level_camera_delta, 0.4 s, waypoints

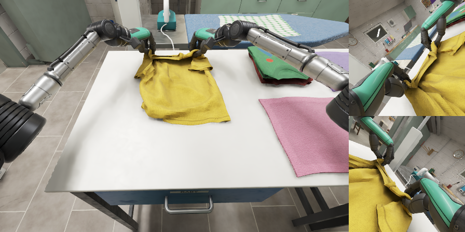R 84 346 615, -22 93 30, -54 -37 76, 0, tips 18 45 122, 23 60 126, 4 59 125, -13 52 122, -27 54 109. L -96 344 616, 22 93 31, -53 38 -76, 0, tips 9 -52 118, 21 -55 125, 4 -62 127, -13 -52 122, -28 -54 109. Base. Head 0 42. Camera 1282, 0 76 65, 100 0 0

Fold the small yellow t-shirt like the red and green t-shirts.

R500503508505504503500t503530482i497477490m501489495r500500500l500500500 L499503509505496497500t510478487i499519491m501514494r500499500l500500500 B500500500
